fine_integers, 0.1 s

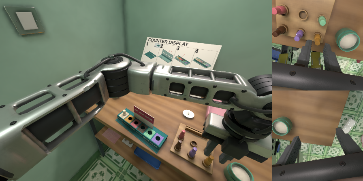R 309 -345 125, 0 1 -100, 10 -100 -1, 76. L 321 -150 76, 0 0 -100, -29 -96 0, 26. Base. Camera 124 24 400, 78 22 -59, 27 -96 0
30891,-34544,12534,-31279,-1539,36,7568,32084,-15023,7575,31057,-4623,19,2598,0,0,0

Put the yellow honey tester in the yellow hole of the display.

30867,-34561,12526,-31285,-1554,45,7568,32097,-15014,7332,31048,-4632,28,2598,0,1,1
